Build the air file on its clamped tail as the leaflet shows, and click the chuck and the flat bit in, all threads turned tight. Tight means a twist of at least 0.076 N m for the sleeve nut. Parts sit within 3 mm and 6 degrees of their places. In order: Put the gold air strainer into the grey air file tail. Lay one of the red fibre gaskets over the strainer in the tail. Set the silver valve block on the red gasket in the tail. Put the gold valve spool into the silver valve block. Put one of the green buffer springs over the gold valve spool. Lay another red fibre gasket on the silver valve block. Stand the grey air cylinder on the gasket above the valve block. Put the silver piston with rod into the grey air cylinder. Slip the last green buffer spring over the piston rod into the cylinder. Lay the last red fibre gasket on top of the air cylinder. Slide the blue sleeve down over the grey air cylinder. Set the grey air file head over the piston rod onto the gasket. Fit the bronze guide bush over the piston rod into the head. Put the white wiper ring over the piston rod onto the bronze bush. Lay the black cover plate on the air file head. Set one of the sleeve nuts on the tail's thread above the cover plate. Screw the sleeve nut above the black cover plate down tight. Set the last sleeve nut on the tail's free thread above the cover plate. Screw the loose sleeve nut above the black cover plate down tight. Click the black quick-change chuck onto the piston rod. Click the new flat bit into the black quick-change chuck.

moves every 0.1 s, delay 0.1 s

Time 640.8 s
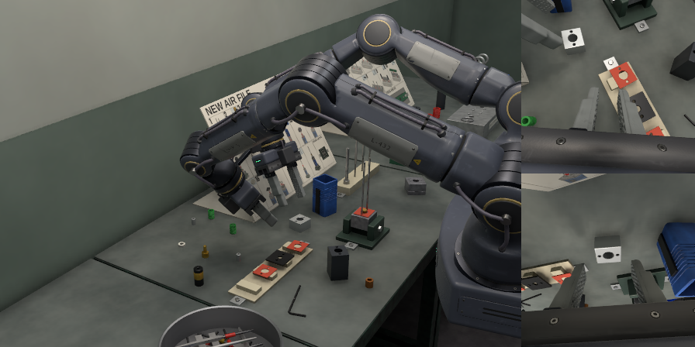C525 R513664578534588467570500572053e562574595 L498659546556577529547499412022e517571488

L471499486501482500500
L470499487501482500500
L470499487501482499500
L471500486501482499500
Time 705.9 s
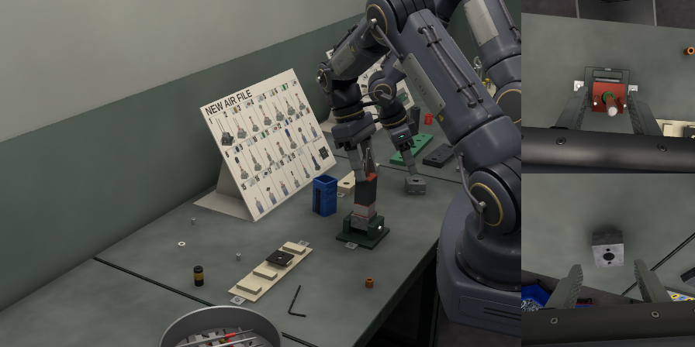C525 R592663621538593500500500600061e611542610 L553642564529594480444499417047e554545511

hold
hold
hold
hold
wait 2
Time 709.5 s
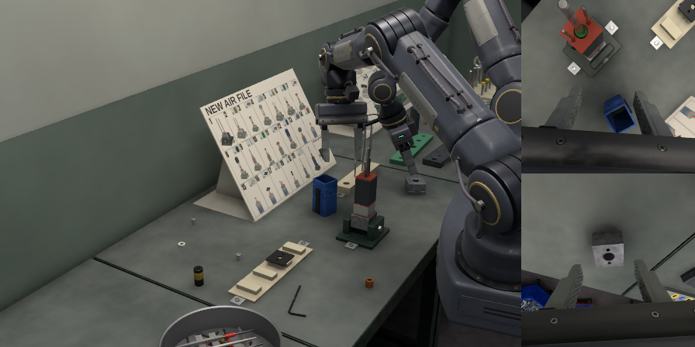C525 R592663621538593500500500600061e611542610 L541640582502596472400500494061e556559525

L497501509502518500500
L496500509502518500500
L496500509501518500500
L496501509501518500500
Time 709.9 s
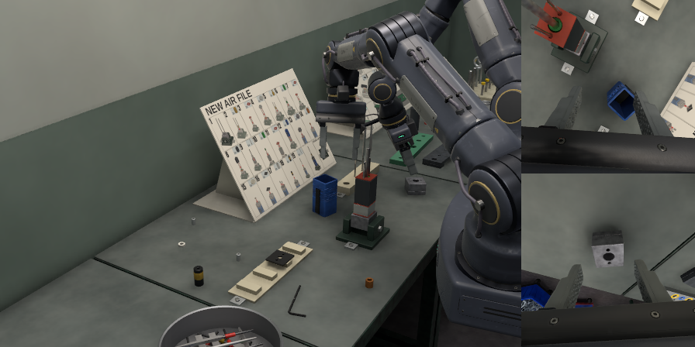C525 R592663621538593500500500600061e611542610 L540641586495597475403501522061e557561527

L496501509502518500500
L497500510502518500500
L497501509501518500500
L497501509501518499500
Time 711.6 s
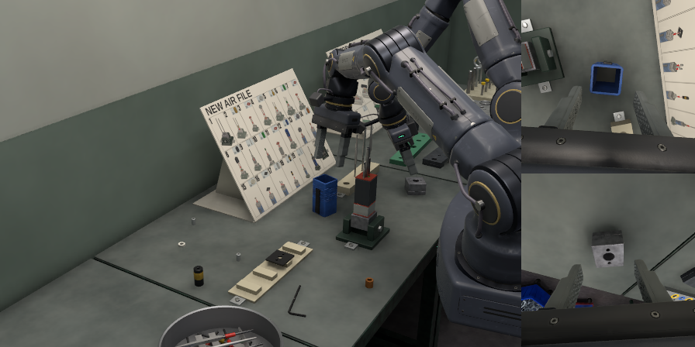C525 R592663621538593500500500600061e611542610 L535647597484598486436500577061e556568530

hold
hold
hold
hold
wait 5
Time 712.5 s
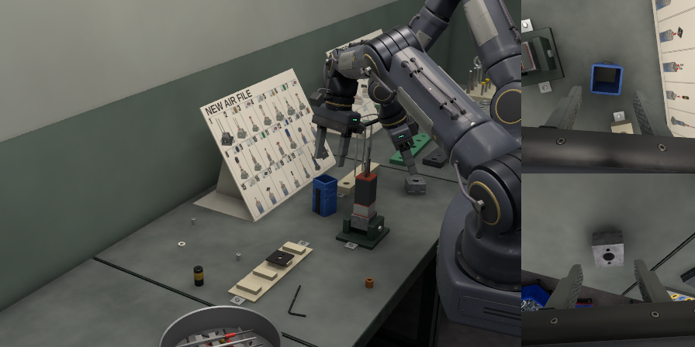C525 R592663621538593500500500600061e611542610 L535647597484598486436500577061e556568530

hold
hold
hold
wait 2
L500508497
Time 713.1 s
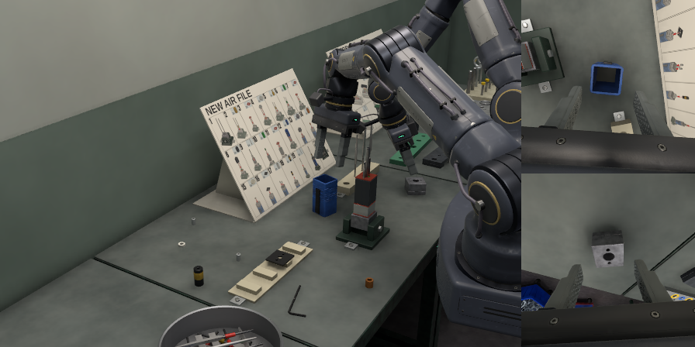C525 R592663621538593500500500600061e611542610 L535647597484598486436500577061e556568530

L500517495
L498524493500501500500
L497525494
L497520496
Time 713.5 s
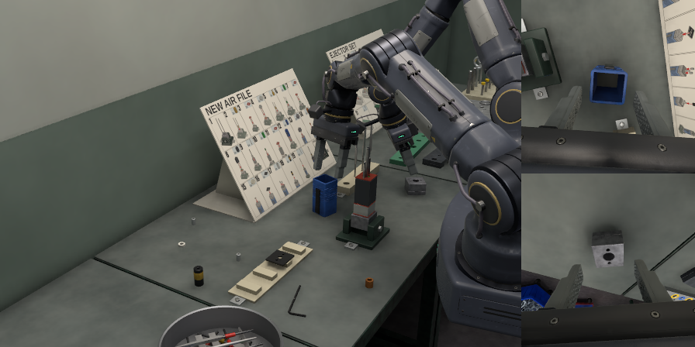C525 R592663621538593500500500600061e611542610 L535656595484598486437501578061e555570531

L498513497
L499506498
L500501498
hold
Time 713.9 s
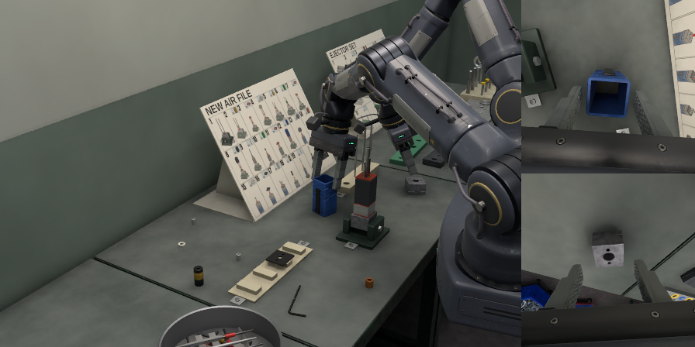C525 R592663621538593500500500600061e611542610 L534661595484598486437501578061e554572531

L501499499500500500476
L501499499
hold
hold
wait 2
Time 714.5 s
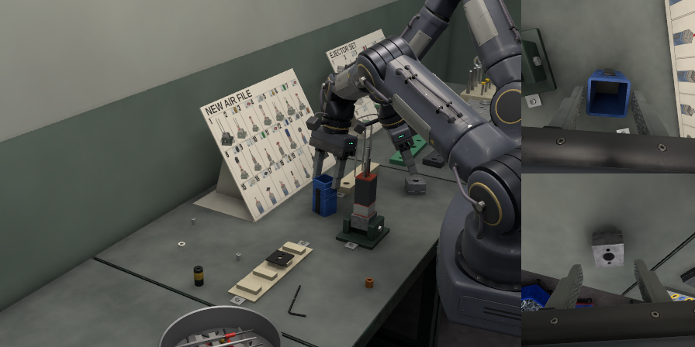C525 R592663621538593500500500600061e611542610 L534661595484598486437501578049e554572531

hold
hold
hold
L500499498501500500490
hold
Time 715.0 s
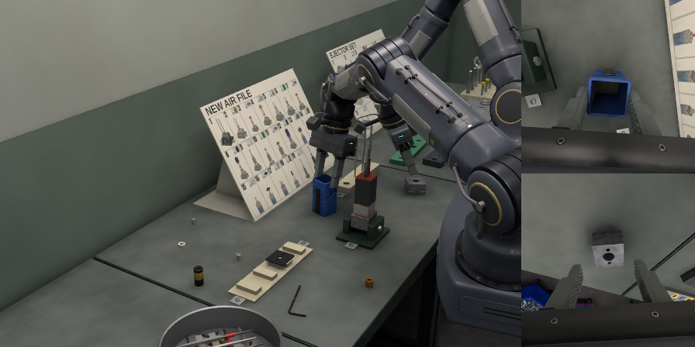C525 R592663621538593500500500600061e611542610 L534661595484598486437501578045e554572531

hold
hold
hold
hold
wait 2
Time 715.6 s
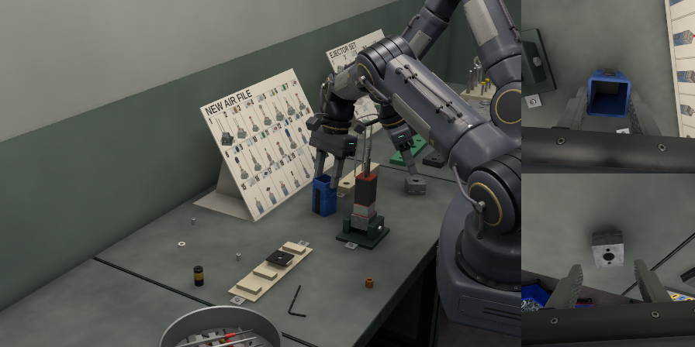C525 R592663621538593500500500600061e611542610 L534661595484598487437500578045e554572531

hold
hold
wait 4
L501497499
L501484499
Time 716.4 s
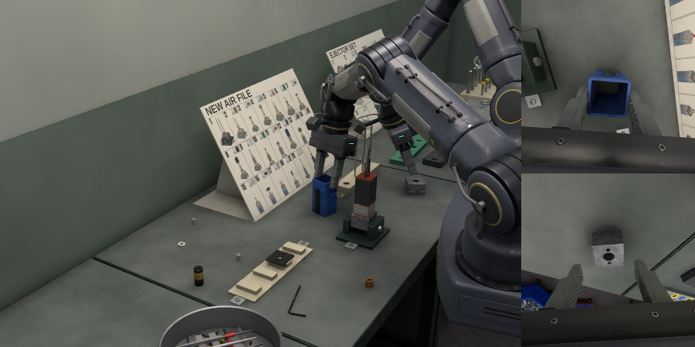C525 R592663621538593500500500600061e611542610 L534661595484598487437500578045e554572531

L501469498500498500500
L503461494500492500500
L506460490500486500500
L507460488500482500500
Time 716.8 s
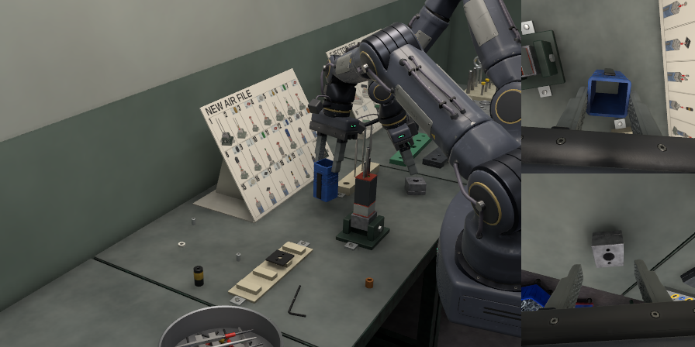C525 R592663621538593500500500600061e611542610 L534648593485598486431500572045e555566529

L507463488499481500500
L508463488499481500500
L508463488500481500500
L508463487500481500500
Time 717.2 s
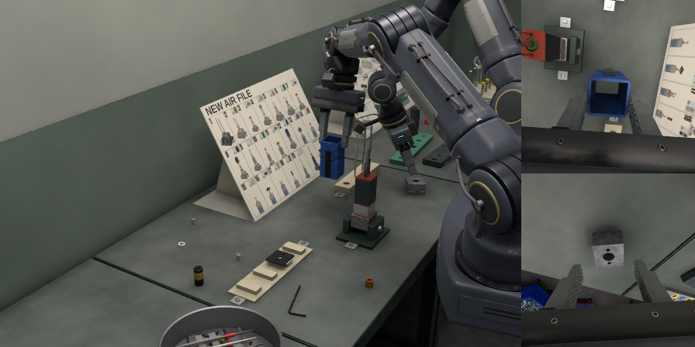C525 R592663621538593500500500600061e611542610 L537631589490598482413500549045e557557524

L508464487500481500500
L508463488500481500500
L508464488500481500500
L508465488500481500500
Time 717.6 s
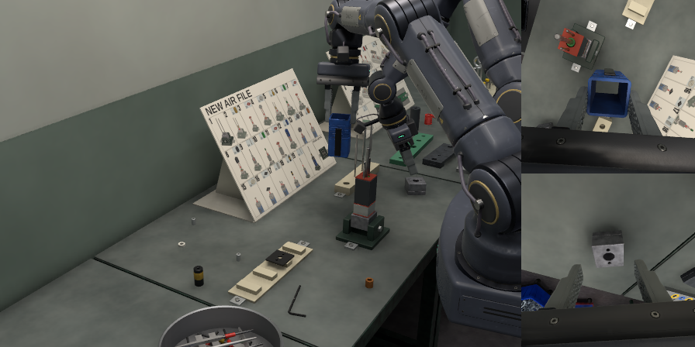C525 R592663621538593500500500600061e611542610 L540616584495598480403500523045e559549519

L508469488500481500500
L507475488500481500500
L507481488500481500500
L508487488499481500500
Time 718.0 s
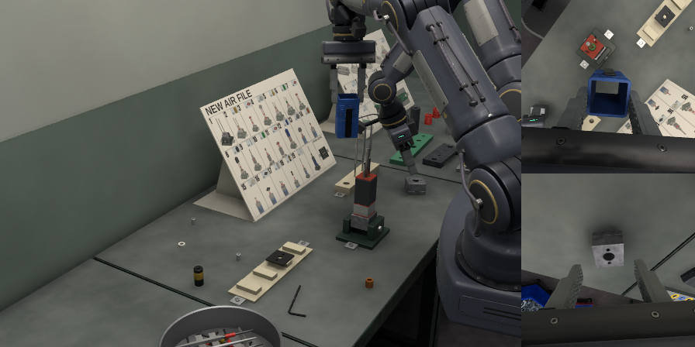C525 R592663621538593500500500600061e611542610 L543603579501598480400500493045e560544515

L509492488500481500500
L508496488500481500500
L507498488500481500500
L508500488500481499500
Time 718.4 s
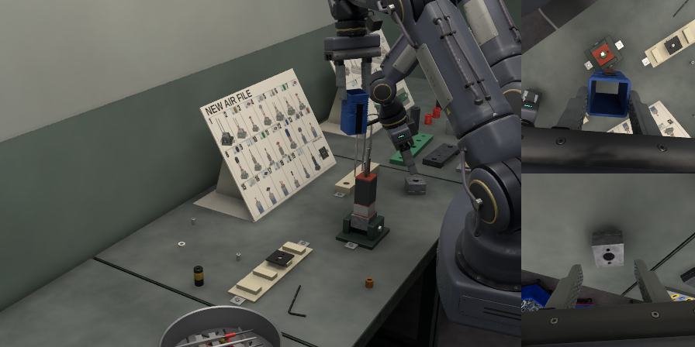C525 R592663621538593500500500600061e611542610 L546601574507598481407500464045e561539510

L508499489500481500500
L507499488500481500500
L508499489500481500500
L508499489500481500500
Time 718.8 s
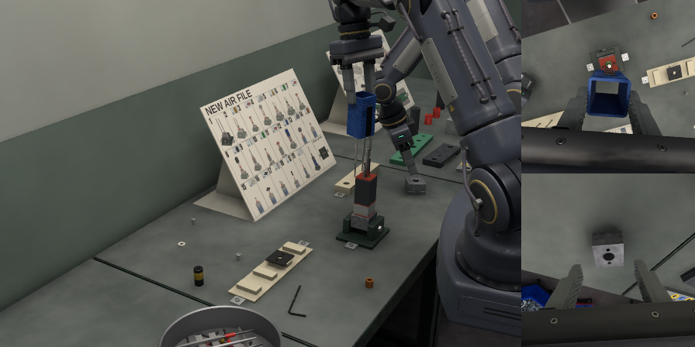C525 R592663621538593500500500600061e611542610 L549601569513598483421500439045e562535504

L507500489500482500500
L507505489500483500500
L506513490500485500500
L504526494500491500500
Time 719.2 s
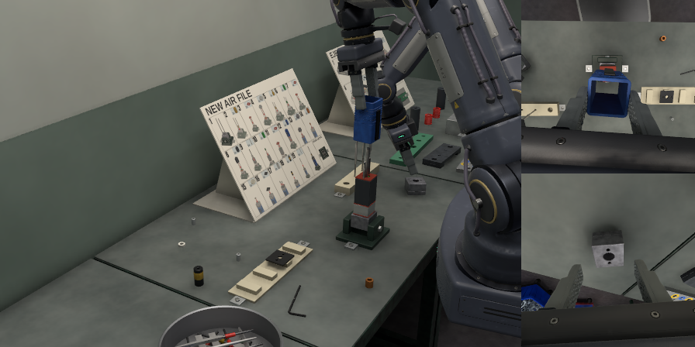C525 R592663621538593500500500600061e611542610 L552603565517598487440500420045e564531499

L502538497
L500539499
L500530499
L501517498
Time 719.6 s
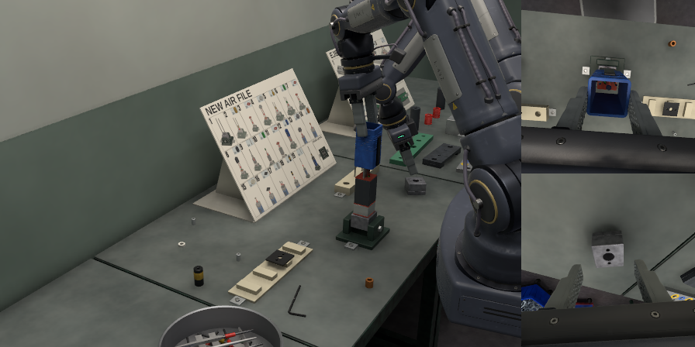C525 R592663621538593500500500600061e611542610 L552618564517598488445500417045e562532500

hold
L500499499
hold
hold
hold
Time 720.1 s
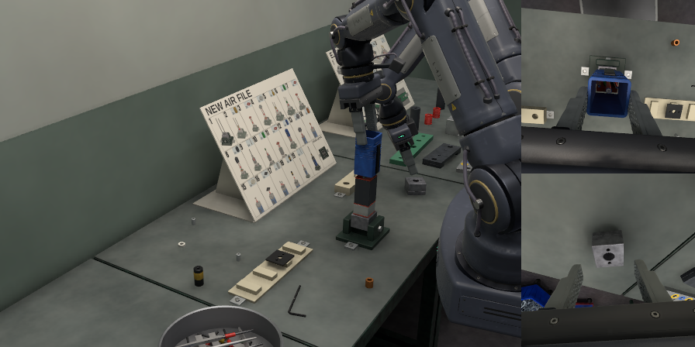C525 R592663621538593500500500600061e611542610 L553621564517598488444500417045e562533502

hold
hold
hold
hold
hold
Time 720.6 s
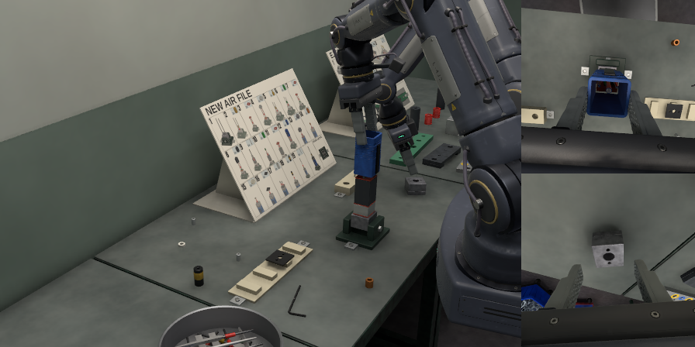C525 R592663621538593500500500600061e611542610 L553621564517598488444500417045e562533502

hold
hold
hold
hold
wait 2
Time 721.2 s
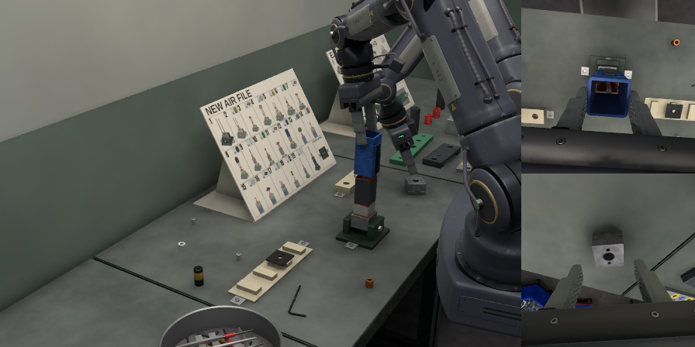C525 R592663621538593500500500600061e611542610 L553621564517598488444500417045e562533502

hold
L501503499
L500507499
L500508498
L500506498
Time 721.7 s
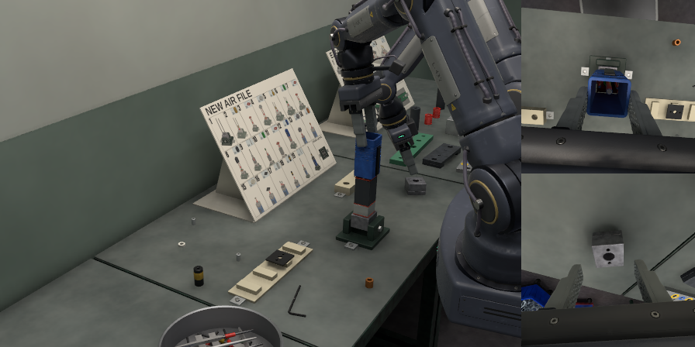C525 R592663621538593500500500600061e611542610 L553623565517598488444500417045e562534502

L501503498
hold
hold
L501495499
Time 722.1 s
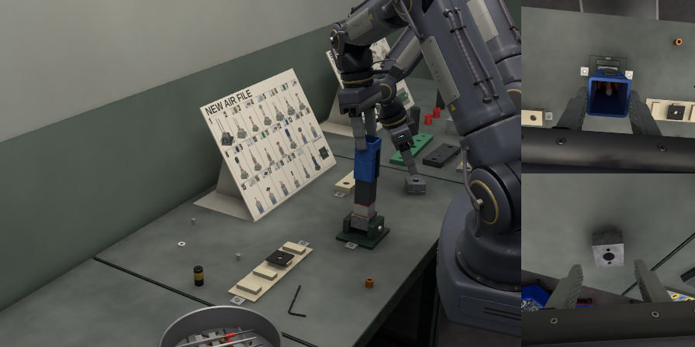C525 R592663621538593500500500600061e611542610 L552624564517598488444500417045e561534502

L501490499
L501490499
hold
hold
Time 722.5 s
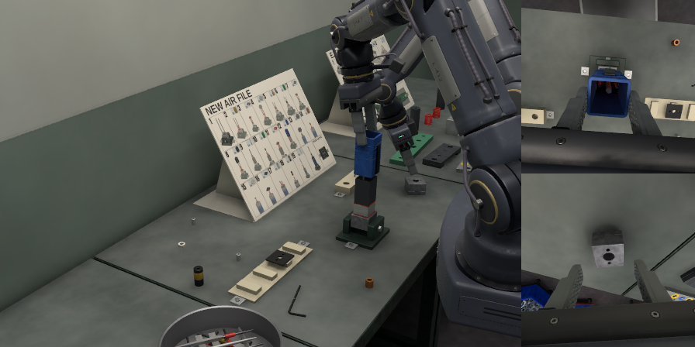C525 R592663621538593500500500600061e611542610 L553621564517598488444500417045e562533502

L500499498
L500500498
L500503498
L500506499
L500507499
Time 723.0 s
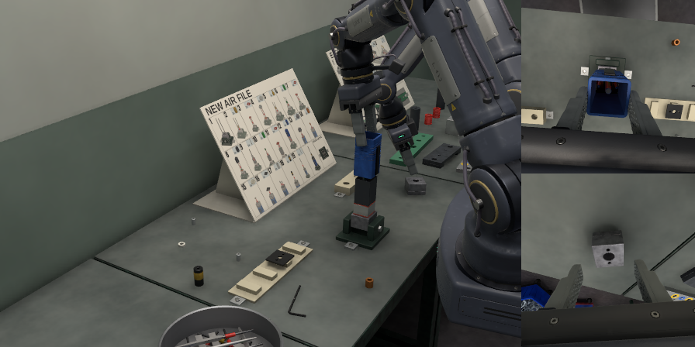C525 R592663621538593500500500600061e611542610 L552622564517598488444500417045e562533502

L500507499
hold
L501502498
hold
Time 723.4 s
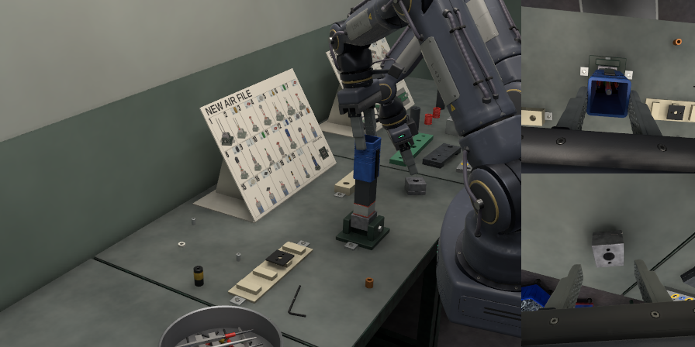C525 R592663621538593500500500600061e611542610 L552624564517598488444500417045e561534503

hold
L500495498
L500489498
L501490499
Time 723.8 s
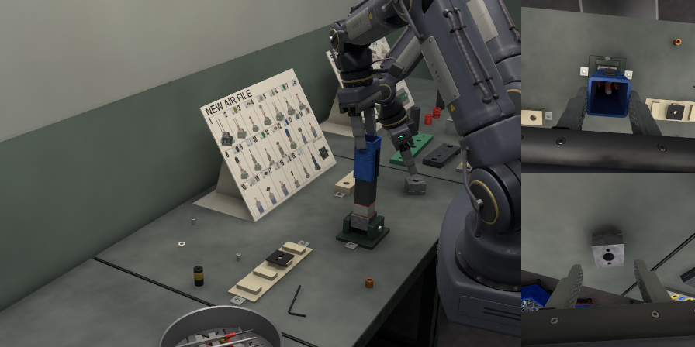C525 R592663621538593500500500600061e611542610 L552623564518598488444500417045e561534502

L501496499
hold
hold
L501503499
L501506499
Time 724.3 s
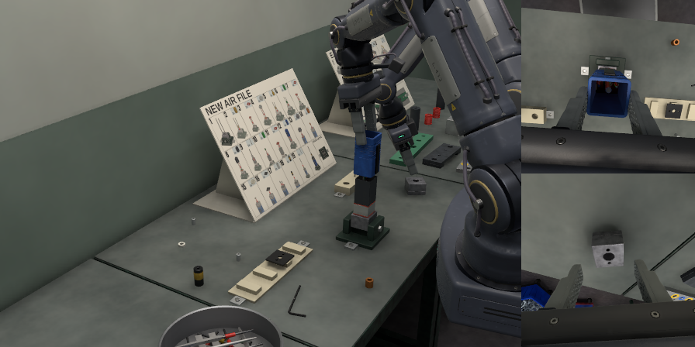C525 R592663621538593500500500600061e611542610 L552621564517598488444500417045e562533502

L500508499
L500507498
hold
hold
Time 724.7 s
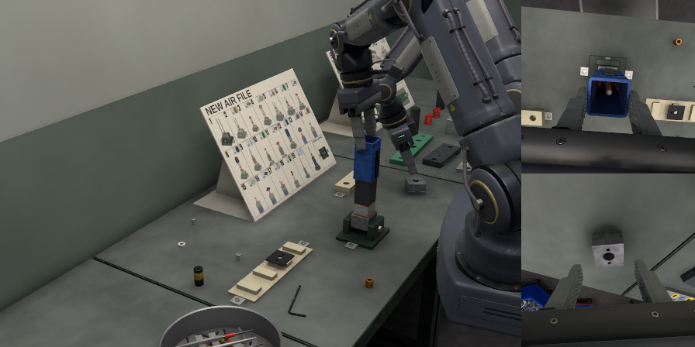C525 R592663621538593500500500600061e611542610 L552624564517598488444500417045e561534503

L501500498
L501498498
hold
L501499498
L501501499
L501503499
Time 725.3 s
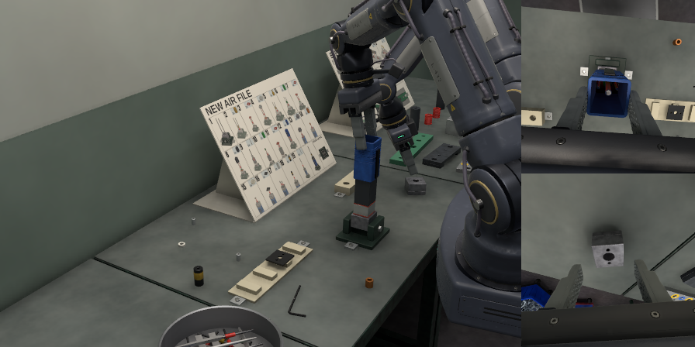C525 R592663621538593500500500600061e611542610 L552624564517598488444500417045e561534502

hold
hold
L501504499
L501505498
L501506498
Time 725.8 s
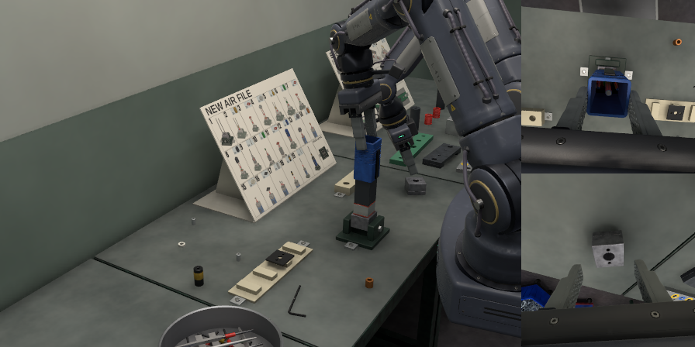C525 R592663621538593500500500600061e611542610 L552624564517598488444499417045e561534503

L501506498
hold
hold
hold
L501517498
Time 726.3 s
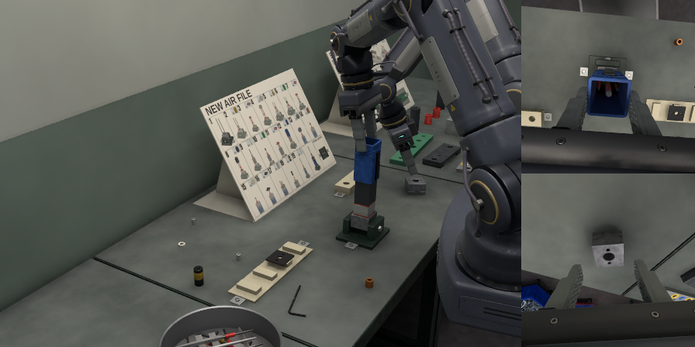C525 R592663621538593500500500600061e611542610 L553625564517598488444500417045e561534503

L500532499
L500541499
L501542498
L501535498
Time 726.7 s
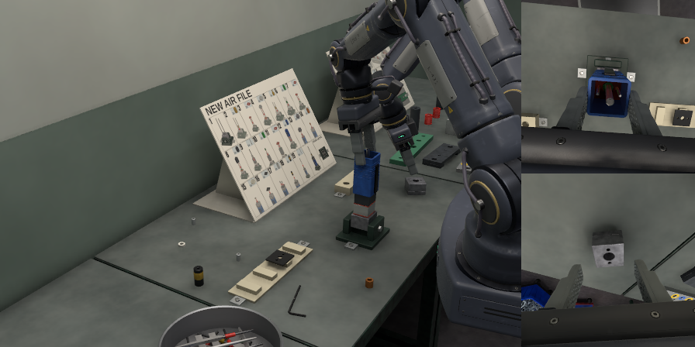C525 R592663621538593500500500600061e611542610 L552635564517598487444499417045e559538507

L501525498
L501519498
L501515498
L501510498
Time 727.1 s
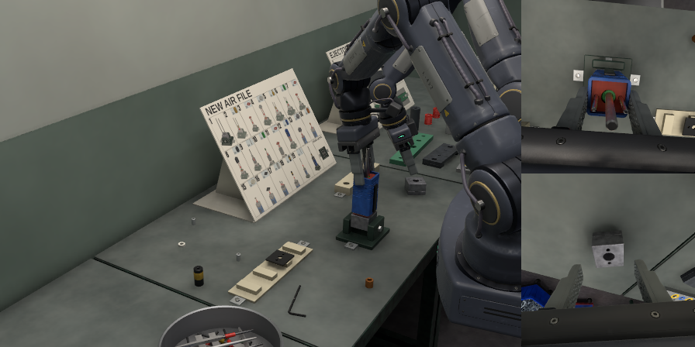C525 R592663621538593500500500600061e611542610 L552645564517598488444500417045e558541510

hold
hold
R497493500500500500497 L501504498
R495489500500500500497 L501500499500500501510
